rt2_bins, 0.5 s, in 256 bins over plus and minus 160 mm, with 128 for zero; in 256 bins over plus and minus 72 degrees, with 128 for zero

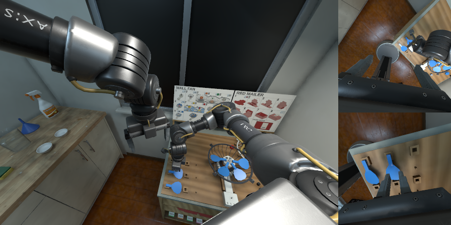R 416 -197 937, -1 -1 -100, 85 -53 0, 22. L 382 -61 1302, 0 0 -100, 0 -100 0, 110. Base. Head -22 39. Camera 130 -32 1637, 72 -29 -63, -37 -93 0

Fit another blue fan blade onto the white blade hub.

0 133 145 119 128 128 128 204 128 128 128 128 128 128 0 128 128 128 128 128
